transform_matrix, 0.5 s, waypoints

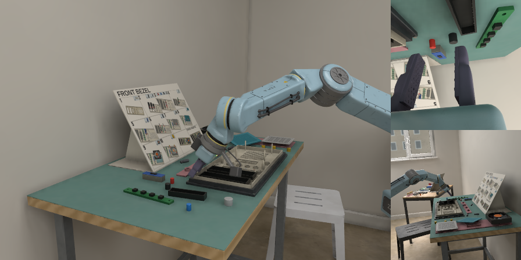R 812 85 67, 51 -20 -83, 37 93 0, 38. Base. Camera 806 896 352, 0 -98 -21, -100 0 0
matrix: -0.776 0.367 0.513 0.812 0.305 0.930 -0.204 0.085 -0.552 -0.002 -0.834 0.067; gripper: 0.038
base: 0.000 0.000 0.000

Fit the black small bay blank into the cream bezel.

matrix: -0.773 0.364 0.519 0.832 0.302 0.931 -0.203 0.107 -0.557 0.000 -0.830 0.053
base: -0.001 0.000 0.000
